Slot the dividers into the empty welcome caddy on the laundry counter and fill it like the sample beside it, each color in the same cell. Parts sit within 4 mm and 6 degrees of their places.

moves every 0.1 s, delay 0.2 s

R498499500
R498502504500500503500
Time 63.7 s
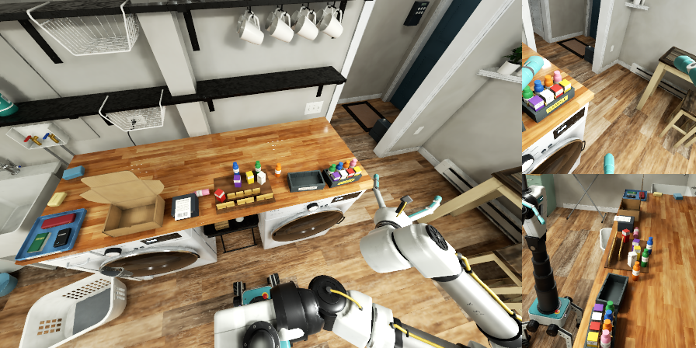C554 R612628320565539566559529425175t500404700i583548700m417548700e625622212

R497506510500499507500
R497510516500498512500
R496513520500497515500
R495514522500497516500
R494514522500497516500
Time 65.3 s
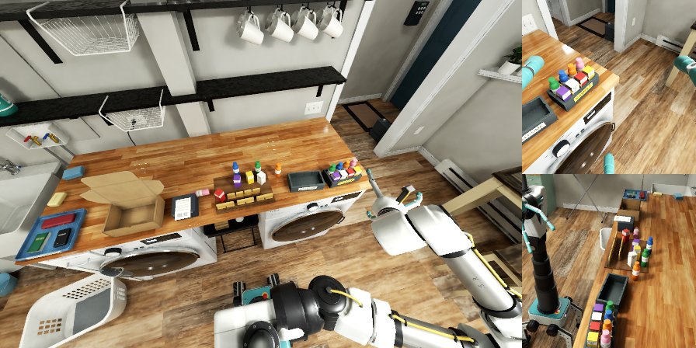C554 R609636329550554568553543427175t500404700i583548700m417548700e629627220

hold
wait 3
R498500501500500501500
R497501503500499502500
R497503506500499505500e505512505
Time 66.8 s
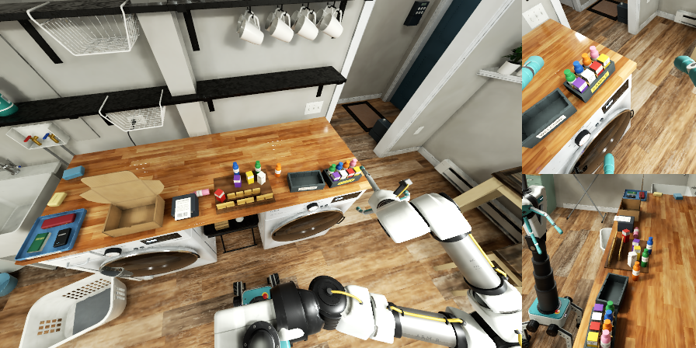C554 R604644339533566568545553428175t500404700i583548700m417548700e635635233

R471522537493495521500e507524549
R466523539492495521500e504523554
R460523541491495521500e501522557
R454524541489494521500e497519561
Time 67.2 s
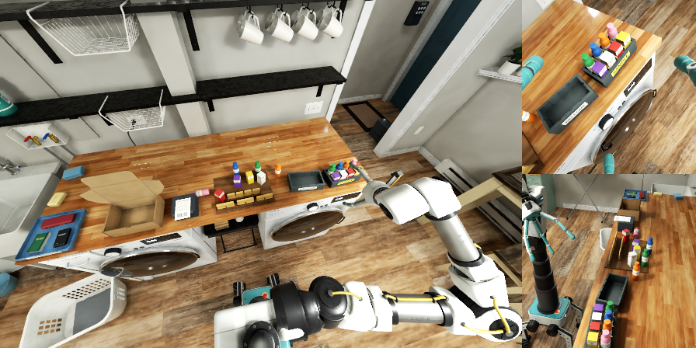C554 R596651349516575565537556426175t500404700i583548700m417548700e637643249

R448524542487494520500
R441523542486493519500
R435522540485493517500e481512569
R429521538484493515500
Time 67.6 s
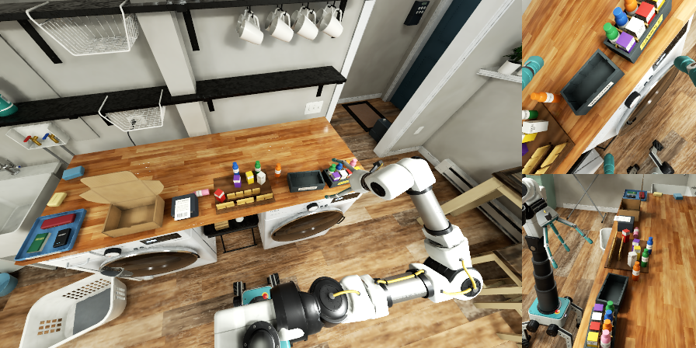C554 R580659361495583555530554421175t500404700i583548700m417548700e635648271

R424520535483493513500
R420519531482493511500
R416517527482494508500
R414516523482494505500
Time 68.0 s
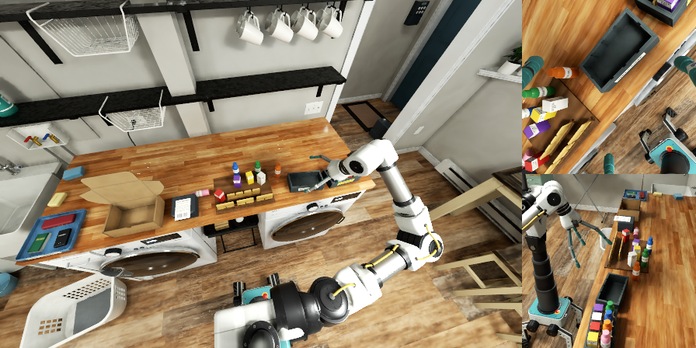C554 R557667371478590539528543415175t500404700i583548700m417548700e626653296

R413514518483494501500
R413513514484495498500
R414511509485496496500
R415510505486497494500
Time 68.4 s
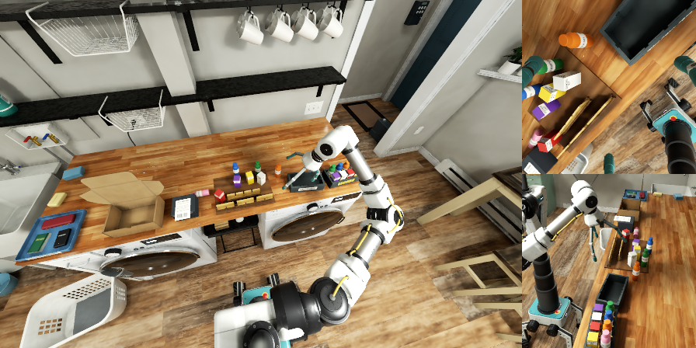C554 R532672377473594519533528410175t500404700i583548700m417548700e607655319

R419509501488498491500
R423508498489499489500
R427507495491499487500
R432506494493500486500
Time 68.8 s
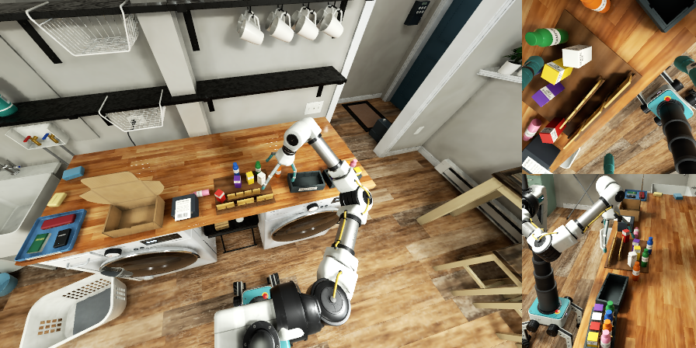C554 R505676377482598503537509408175t500404700i583548700m417548700e585653335

R437506493496501486500
R442505492498503485500e450438505
R447503492500504485500e458404490
R453501492501505485500e457406486
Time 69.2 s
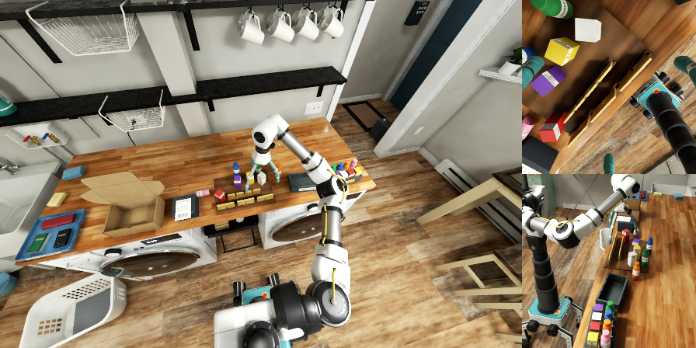C554 R490678375495600497537499407175t500404700i583548700m417548700e564646342

R458499493502506486500e451426486
R462499495504506486500e446453489
R467500496505505487500e448472492
R470499495505505488500e452479491
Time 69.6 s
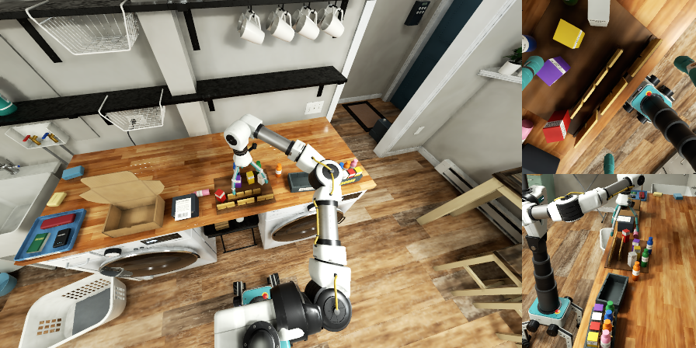C554 R477678373511599498533495406175t500404700i583548700m417548700e549621339

R474497494505505490500e457483491
R477497494506504491500e461486491
R480496495506504492500e466488491
R483497496505503493500e471491492
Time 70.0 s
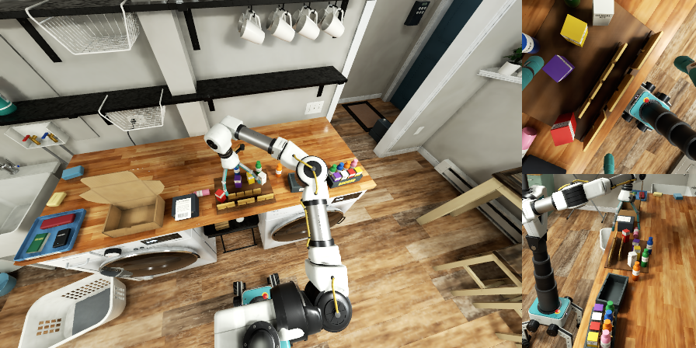C554 R470678372522597502527496404175t500404700i583548700m417548700e536614336

R486496497504503494500e476493492
R489497497503502496500e481495494
R492498497503501497500
hold
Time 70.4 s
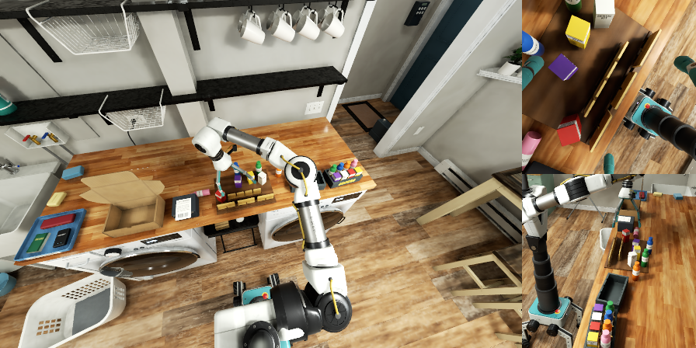C554 R466677372529595506524499403175t500404700i583548700m417548700e527612333

hold
hold
hold
hold
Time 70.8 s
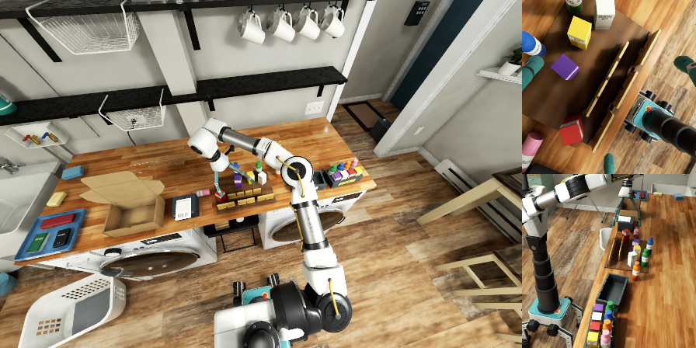C554 R465677372531595508524500403175t500404700i583548700m417548700e526611333

hold
R500499497
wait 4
Rt500504500i496498500m504498500
R499500498t500510500i491495500m509495500
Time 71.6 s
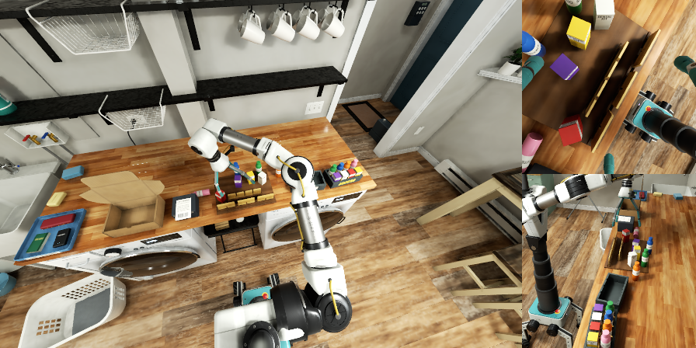C554 R465677372530595508524500403175t500404700i583548700m417548700e526611333

Rt500512500i490494500m510494500
Rt500511500i491494500m509494500
Rt500511500i491495500m510495500
Rt500511500i490495500m510495500
Rt500511500i490495500m510495500
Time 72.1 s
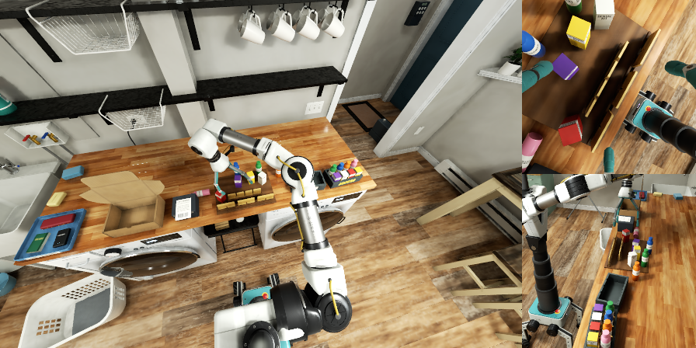C554 R465677371530595508524500403150t500419700i571540700m429540700e526611333

Rt500511500i490494500m509494500
Rt500511500i491494500m509494500
Rt500511500i490494500m510494500
Rt500511500i490494500m510494500
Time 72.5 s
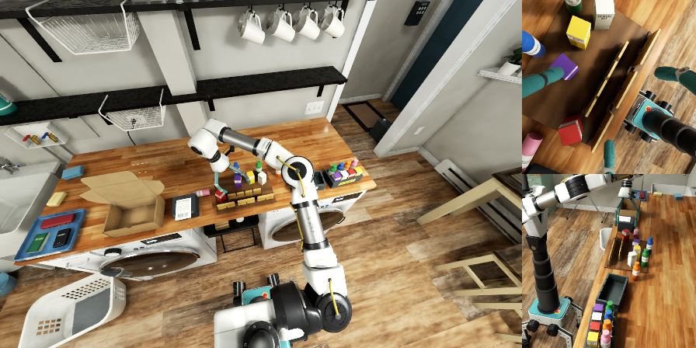C554 R465677371530595508524500403121t500433700i558534700m442534700e526611333

Rt500511500i490494500m510494500
Rt500512500i490494500m510494500
Rt500512500i490494500m510494500
Rt500512500i490494500m510494500
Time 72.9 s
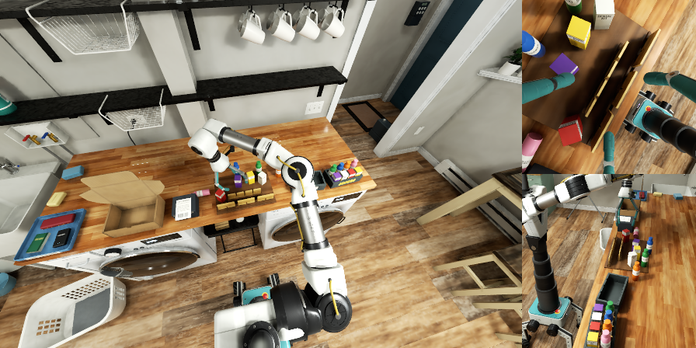C554 R465677371530595508524500403092t500448700i546526700m454526700e526611333

Rt500512500i489494500m511494500
Rt500512500i489494500m511494500
Rt500513500i489494500m511494500
Rt500512500i489494500m511494500
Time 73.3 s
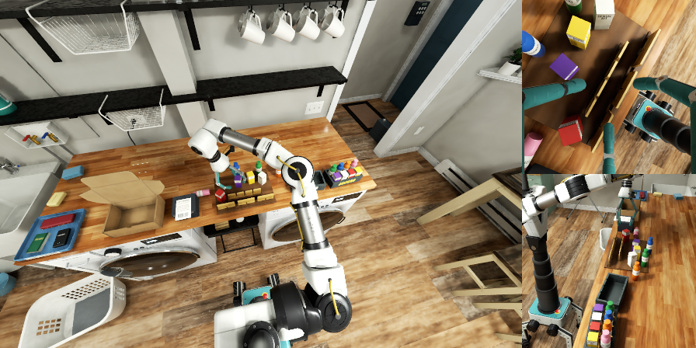C554 R465677371530595508524500403058t500466700i531518700m469518700e526611333

Rt500504499i495497499m505497499
Rt500512496i485491495m515491495
Rt500502500i497498500m503498500
Rt500508499i491495498m509495498
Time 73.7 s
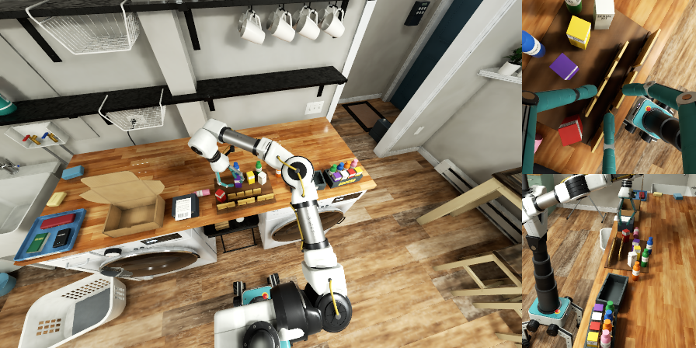C554 R465677371530595508524500403032t500478698i519511698m481511698e526611333

Rt500496502i505503502m495503502
Ri503502501m497502501
Ri505503502m495503502
R500500499
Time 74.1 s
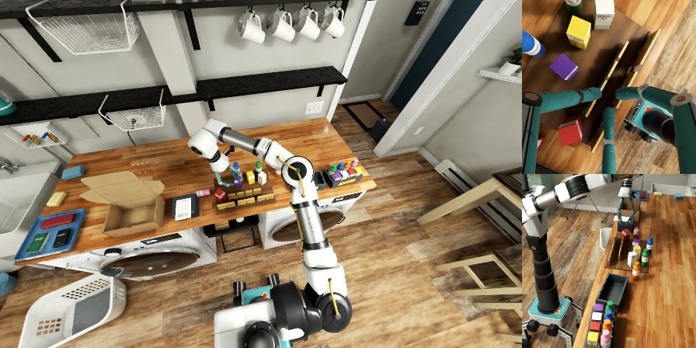C554 R465677371530595508524500403028t500479699i517510699m483510699e526611333

R500501499
R500502499
R500503499500500499500
R500503499
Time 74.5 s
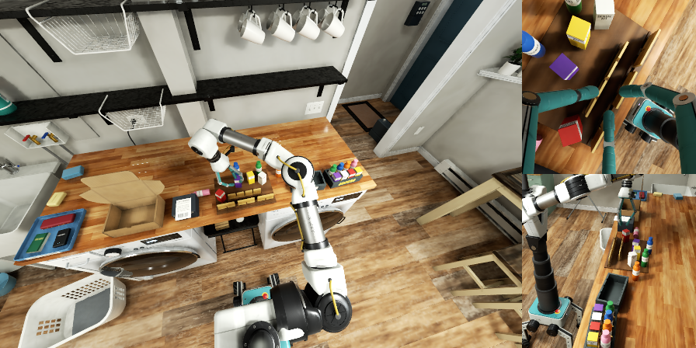C554 R466677372530595508524500403031t500478699i519511700m481511700e526611333

R500504499
R500504499
R501505499
R501506499500501499500
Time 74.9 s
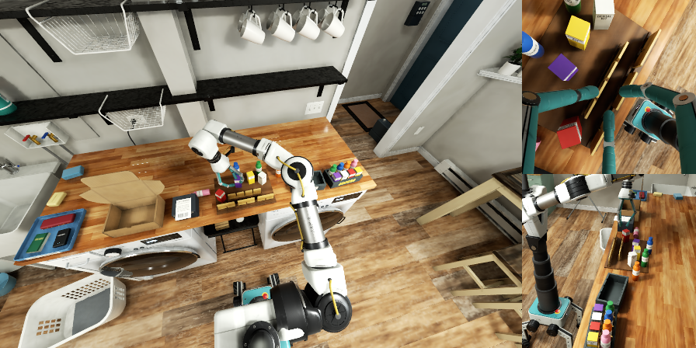C554 R466679372531595507524500403031t500478699i519511700m481511700e526612333

R500507499
R500508499
R500508499501500499500
R500509499
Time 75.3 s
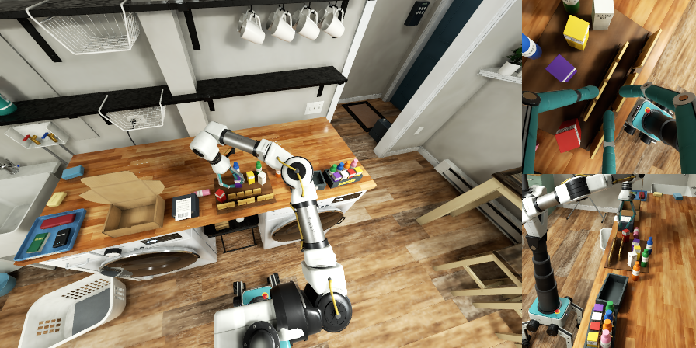C554 R466681372532594507523499403031t500478699i519511700m481511700e526613334

R500509498501500499500
R500510498
R500511498500500498500
R500511499
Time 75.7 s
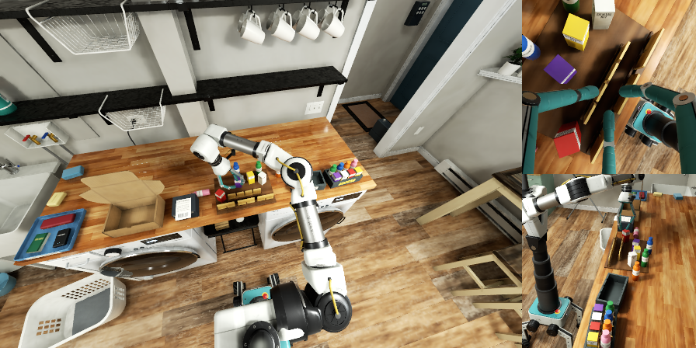C554 R467684372533594508523500403031t500478699i519511700m481511700e526614334

R500511499
R499510499500500499500
R499510499
R499510499501500499500
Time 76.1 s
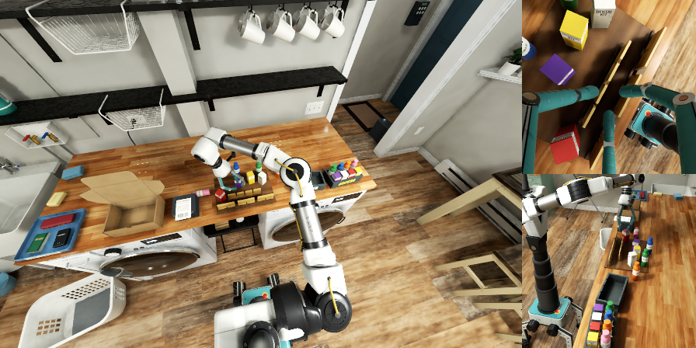C554 R467687372534594508523500403031t500478699i519511700m481511700e526615335

R499510499
R500510498501500499500
R500509498
R500508498500500499500
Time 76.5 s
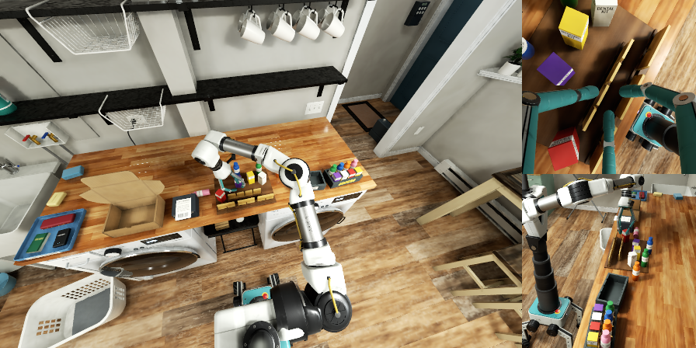C554 R467691372535593508523500403031t500478699i519511700m481511700e525617335

R499508498
R499507498500500499500
R499507499
R499507499500501499500
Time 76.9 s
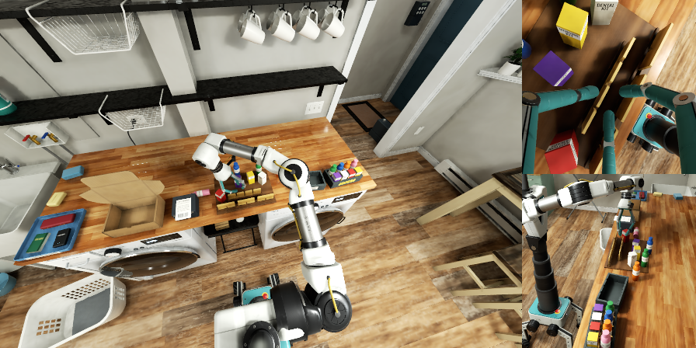C554 R467694372536593508523500403031t500478699i519511700m481511700e525618336

R499506499
R499506499500500499500
R499505498501500499500
R499505498
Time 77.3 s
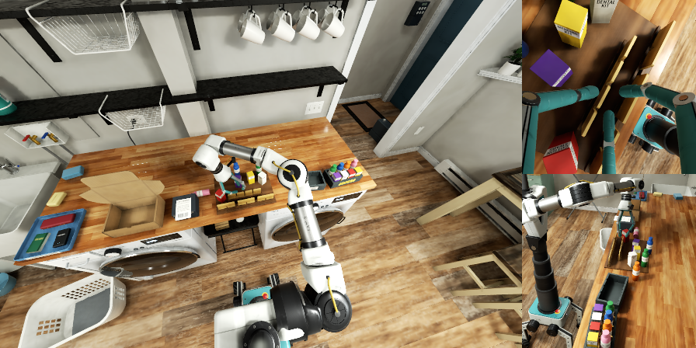C554 R467696372537593508522499403031t500478699i519511700m481511700e524619336

R499504498
R499504498500500499500
R499504499
R499503499
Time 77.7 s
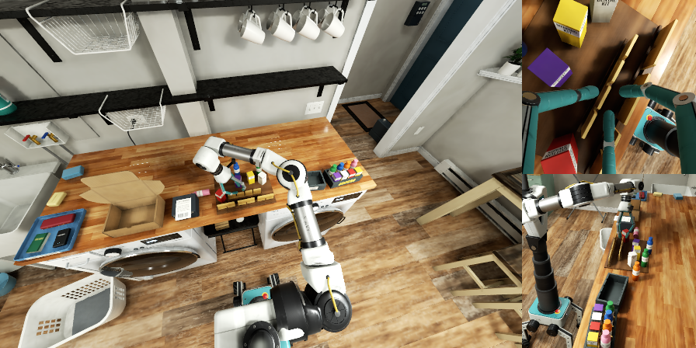C554 R467698372537592508523500403031t500478699i519511700m481511700e524620336

R499502499
R499501498
R499501498
R499501498
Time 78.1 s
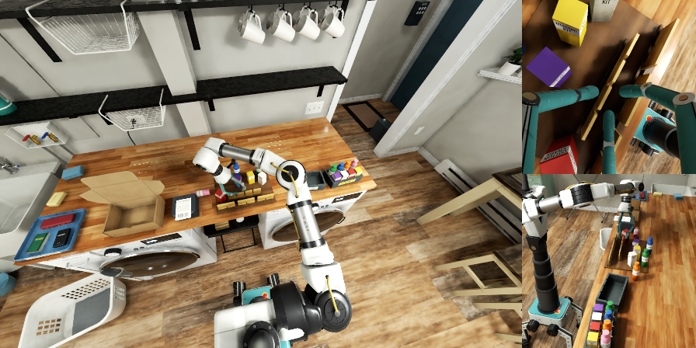C554 R467699372538592508523499403031t500478699i519511700m481511700e524620336

R499501499
R499501499
hold
hold
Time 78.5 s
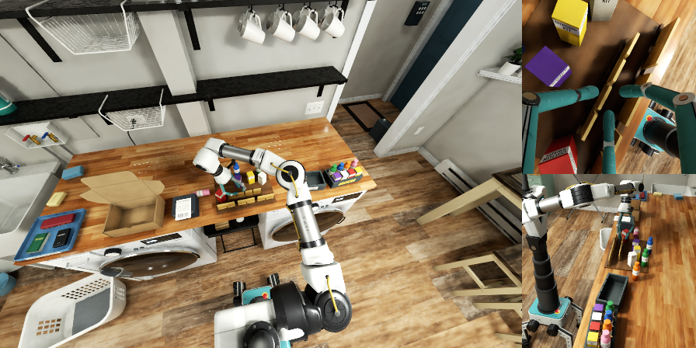C554 R467699372538592508523499403031t500478699i519511700m481511700e524621336

R499500498
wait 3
R500503499
R500507499501500499500
R500512499
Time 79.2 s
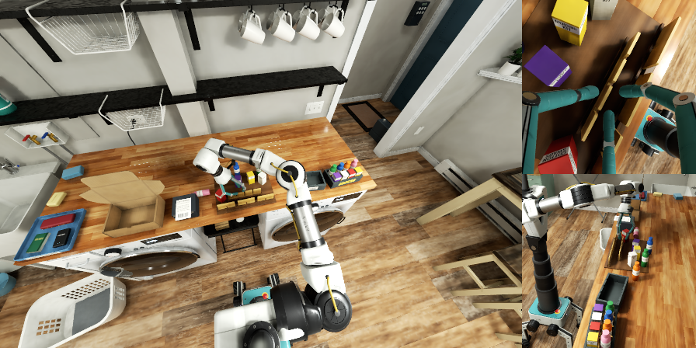C554 R467700372538592508523499403031t500478699i519511700m481511700e524621337

R499515498
R499517498
R499517498
R499515499
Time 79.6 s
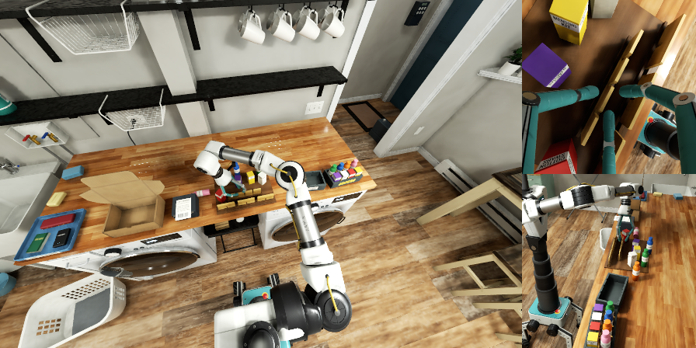C554 R468705372539592509523500403031t500478699i519511700m481511700e523623337

R499511499
R499507499
hold
hold
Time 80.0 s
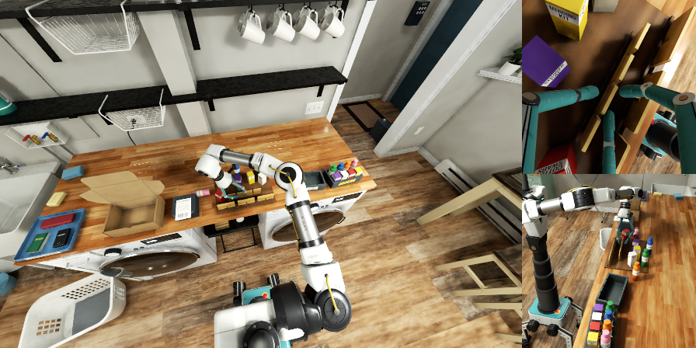C554 R468708372539592509523500403031t500478699i519511700m481511700e523625338

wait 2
Rt500508501i491495500m509495500
hold
Rt500509500
Rt500511498i497498500m503498500
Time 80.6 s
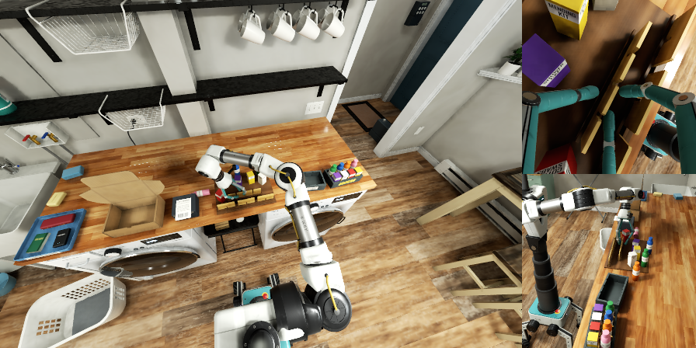C554 R468709372539592509523500403017t500485700i513507700m487507700e523625338

hold
Rt500508499
Rt500510498m502498499
Rt500512497i498496499m502496499
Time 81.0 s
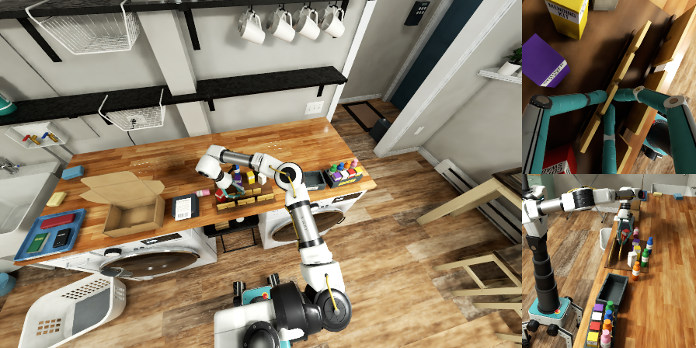C554 R468709372539592509523500403009t500492699i510507700m490507700e523625338

Rt500514496i498494499m503494499
Rt500514495i498491498m503491498
Rt500514494i497488497m504488497
Rt500512494i497485496m504486496
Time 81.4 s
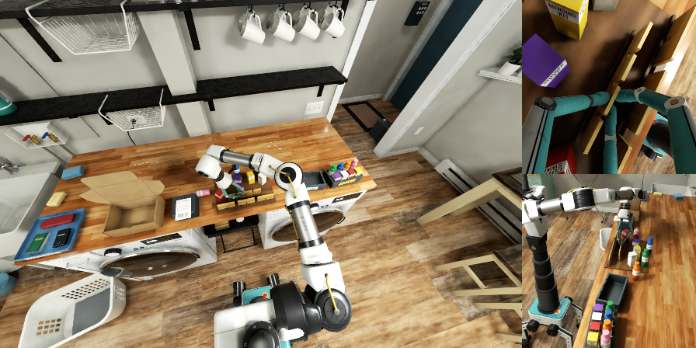C554 R468709372539592509523500403008t500495700i510509700m490508700e523625338

hold
hold
R500492498
R501484498
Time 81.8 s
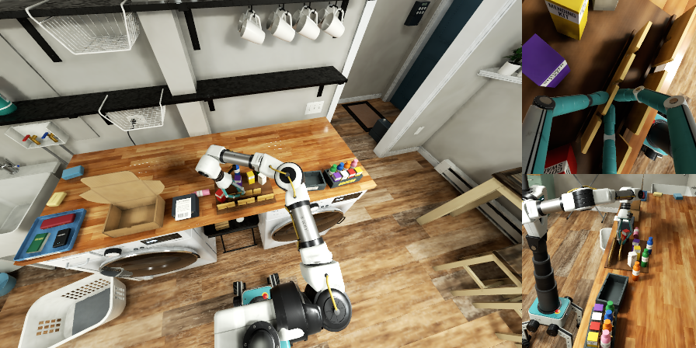C554 R468709372539592509523500403007t500493700i510505699m490505699e523625338

R505473499
R513465501500501499500
R531466506500502499500
R550472512500503499500
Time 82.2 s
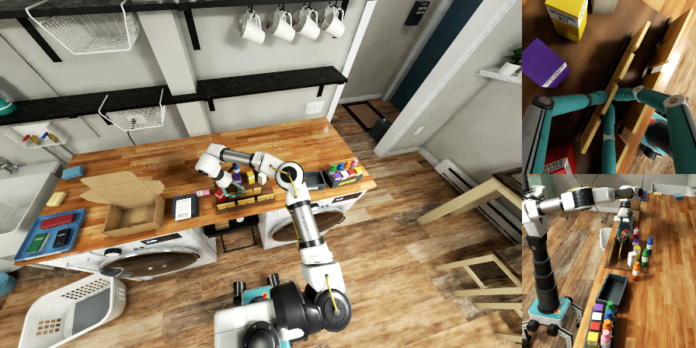C554 R468704372539592509523500403007t500493700i510505699m490505699e525622337

R566480516500503499500
R574486518500503498500e560487499
R577489518500503498500
R576490518
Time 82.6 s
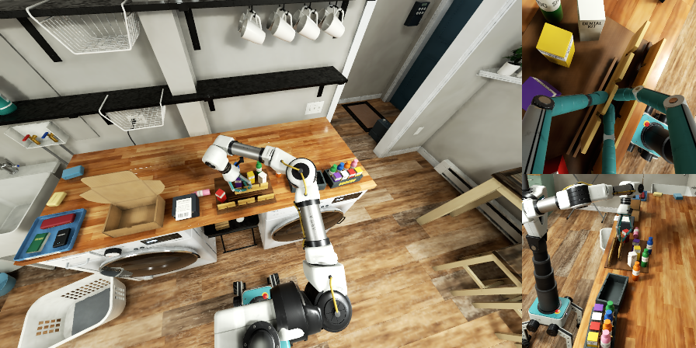C554 R486696377540591508520500402007t500493700i510505699m490505699e540617337

R576491517500503498500
R576492518
R576492518500503498500
R576492518
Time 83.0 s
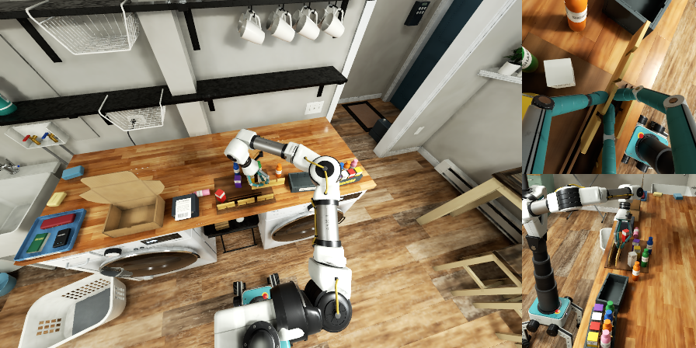C554 R509693382541591507517500401007t500493700i510505699m490505699e557615335

R577492518500503498500
R576493517e548501484
R574495517501503498500
R571496516
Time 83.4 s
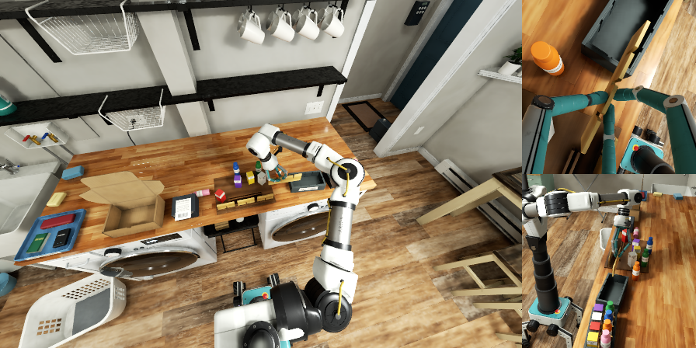C554 R529691388542590506515499401007t500493700i510505699m490505699e573616331

R562497514501502498500
R552499512500502498500
R537501508
R524503505
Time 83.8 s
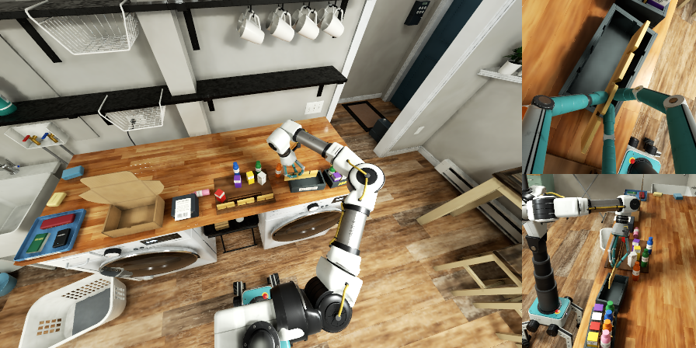C554 R552691393544590505512500401007t500493700i510505699m490505699e583616327

hold
R505501500
hold
hold
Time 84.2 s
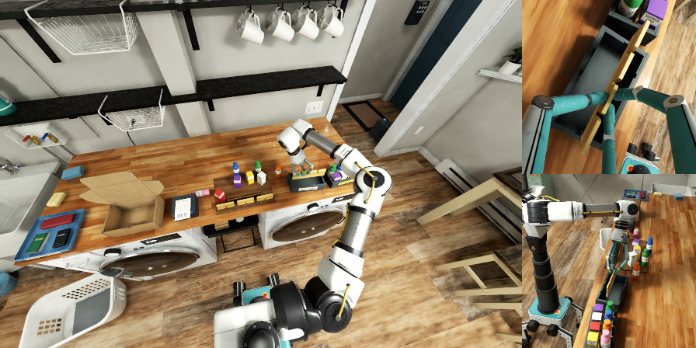C554 R558692395544590504511499401007t500493700i510505699m490505699e586617326

hold
R497502500501501499500
R496505501
R495507502501502499500
R495507502501502499500
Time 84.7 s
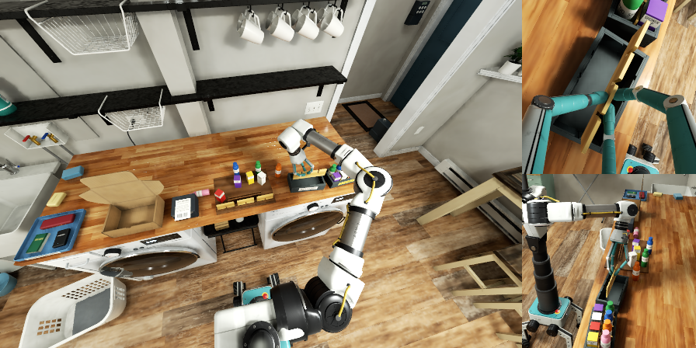C554 R559692395545589505511500401007t500493700i510505699m490505699e586618326

R496508501
R497508500
R497507499
R496506499
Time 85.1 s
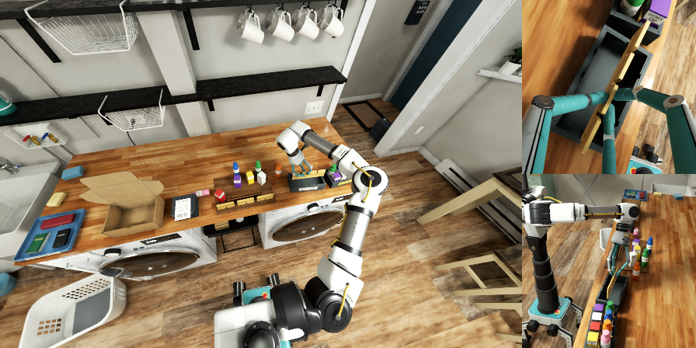C554 R558695396546589504509500400007t500493700i510505699m490505699e584619327

hold
R497501498
hold
hold
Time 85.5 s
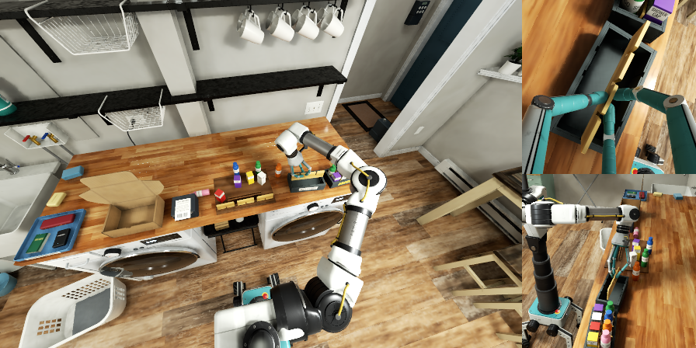C554 R557697396546589504509500400007t500493700i510505699m490505699e584620328

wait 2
R498500498
R497503498
R499508498500499501500
R501513498500499503500
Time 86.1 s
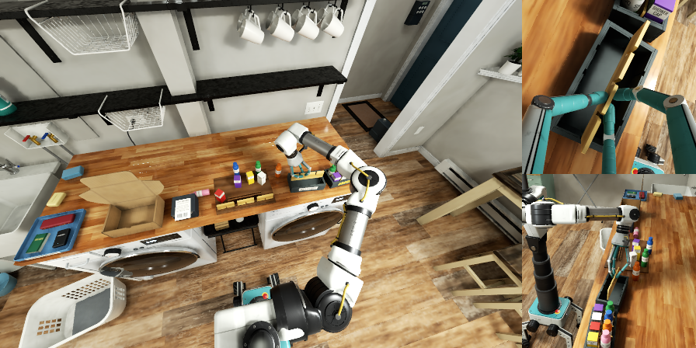C554 R557698396546589505509501400007t500493700i510505699m491505699e584620328

R503519499500500505500
R504522499500500505500
R502522499500500504500
R501520499
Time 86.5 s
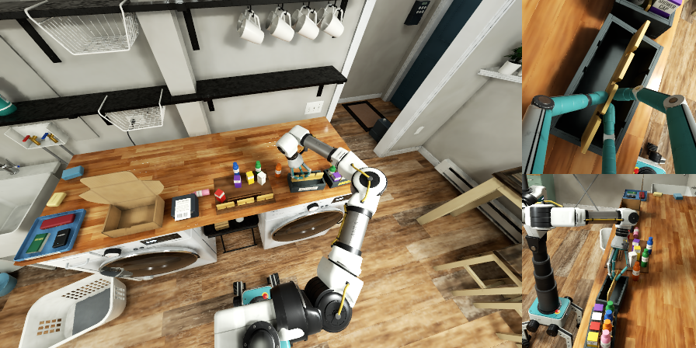C554 R557704396542591505509501400007t500493700i510505699m491505699e586622328

R500513498
hold
hold
hold
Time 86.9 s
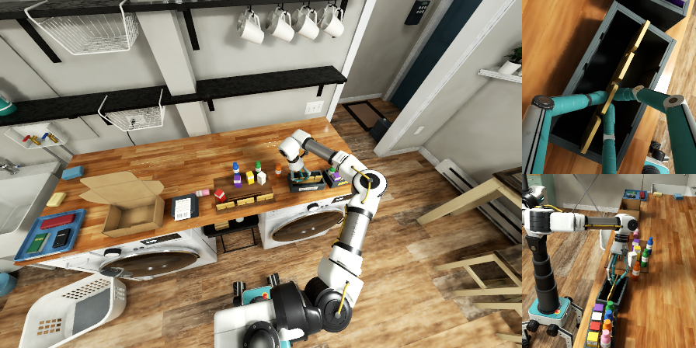C554 R558708396541591505509501400007t500493700i510505699m491505699e588625328

R499499499
hold
R499499499t500503499i499500500m500500501
R499499498t500501500i499500500m500500501
Rt500499500i501500500m499500500e500497499
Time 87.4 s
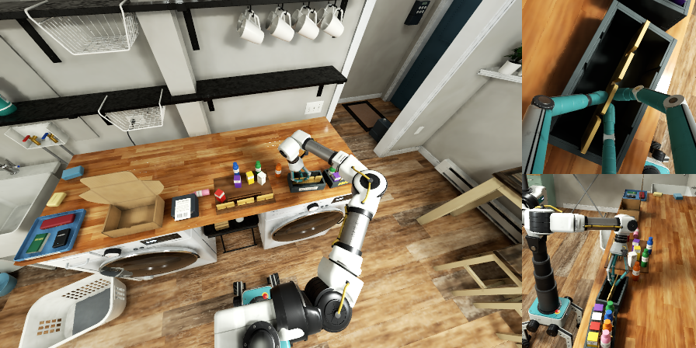C554 R558708396541591505509501400007t500493700i510505699m491505699e588625328

R499499497t500499500m499499499
R499499497t500498500i502500500m498500499
R499499497t500498500i503501500m497501500
R499498497t500493499i506503500m494502500
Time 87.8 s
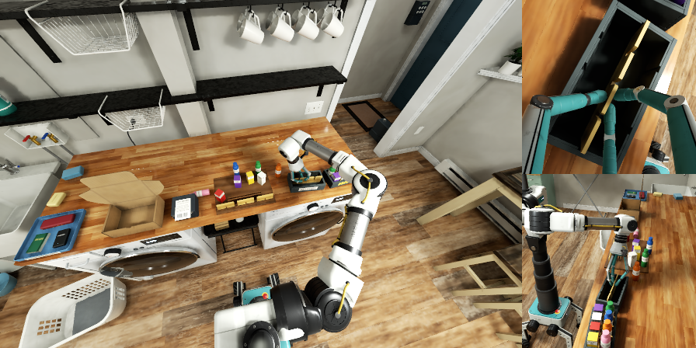C554 R558708396541591505509501400010t500490700i511506700m490507700e588624328

R500492497t500489499i509505500m492504500
R499485497i506503500m494503500
R495476496500500501500i502502500m497502500
R488472493500499502500
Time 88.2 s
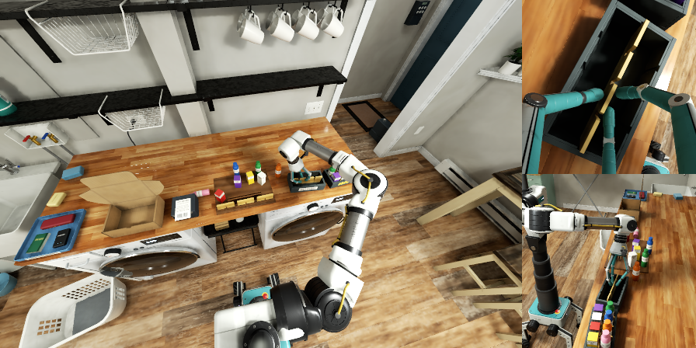C554 R558707395541591505509501400030t500479699i519511700m482510699e588624327

R472474485499498503500i499500500
R455481476499497504500
R440488470498496505500
R433492466498496506500
